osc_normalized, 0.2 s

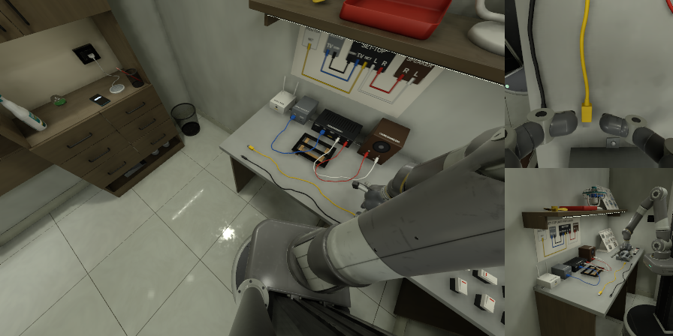R 286 -232 60, 2 -3 -100, 86 -50 3, 23, tips 0 -24 158, 30 124 157, 0 22 160, -30 125 157. Base. Camera 6 170 740, 51 9 -86, 18 -98 0

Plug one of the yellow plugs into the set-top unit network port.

[0.002, -0.011, -0.138, 0.014, 0.001, 0.011, 0.70, 0.000, 0.000, 0.000, 0.000, 0.000, 0.000, 0.000, 0.000, 0.000, 0.000, 0.000, 0.000, 0.000, 0.000, 0.000]
